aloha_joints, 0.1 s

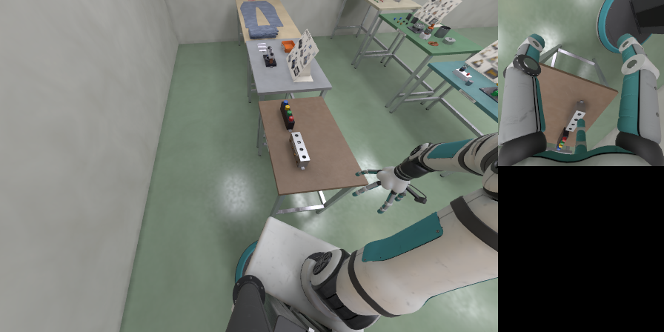R joints 20 18 119 0 43 -110, 481 -157 1127, 0 0 -100, 0 100 0, 158, tips 0 -90 147, 85 -28 147, 53 73 147, -53 73 147, -85 -28 147. Torso joints 860. Base. Camera 2 214 1791, 46 22 -86, 42 -91 0
[0.357, 0.316, 2.083, 0.000, 0.744, -1.928, 1.00, 0.000, -0.090, 0.147, 0.085, -0.028, 0.147, 0.053, 0.073, 0.147, -0.053, 0.073, 0.147, -0.085, -0.028, 0.147, 0.860, 0.000, 0.000, 0.000]

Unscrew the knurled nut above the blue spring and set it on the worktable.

[0.356, 0.317, 2.082, -0.001, 0.744, -1.926, 1.00, 0.000, -0.090, 0.147, 0.085, -0.028, 0.147, 0.053, 0.073, 0.147, -0.053, 0.073, 0.147, -0.085, -0.028, 0.147, 0.860, 0.006, 0.058, -0.039]
